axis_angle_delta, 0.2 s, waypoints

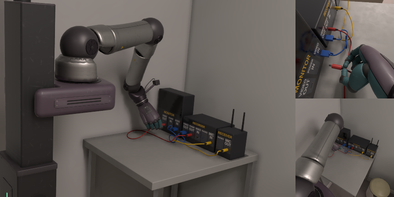R 604 246 45, 56 18 -81, -15 -94 -31, 0, tips 17 36 106, 19 53 108, 7 45 64, -10 43 56, -22 42 52. Base. Camera -484 -1042 556, 60 77 -22, 79 -60 7

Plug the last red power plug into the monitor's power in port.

position: 2.3 0.8 -1.4; rotation: 0.27 0.47 0.84 3.0; gripper: 0.0; thumb: 0.1 0.9 -0.4; index: 0.1 -0.8 -0.4; middle: 0.0 0.1 -0.1; ring: 0.0 0.0 0.0; little: 0.0 0.0 0.0
base: 0.0 0.0 0.0
